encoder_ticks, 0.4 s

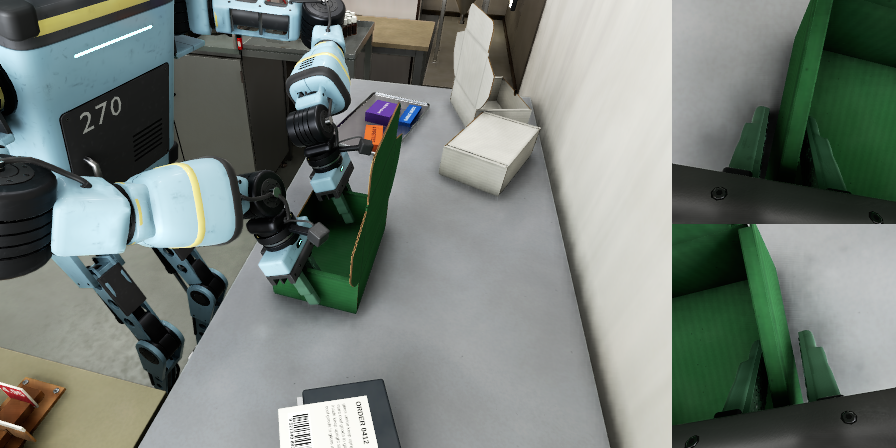R joints 107 27 -114 100 58 -58 82, 543 -105 34, 43 6 -90, 10 -99 -2, 26. L joints 102 29 -108 104 55 -70 91, 519 124 29, 41 4 -91, 9 -100 0, 26. Torso joints 477. Base. Camera 756 -536 600, -29 70 -65, 92 38 1
3266,2354,749,3184,2708,1384,2976,26,3208,2383,817,3230,2672,1256,3081,26,477,0,0,2048

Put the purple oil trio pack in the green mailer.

3346,2356,797,3164,2961,1305,2833,26,3288,2390,868,3228,2878,1194,2994,26,478,0,0,2048
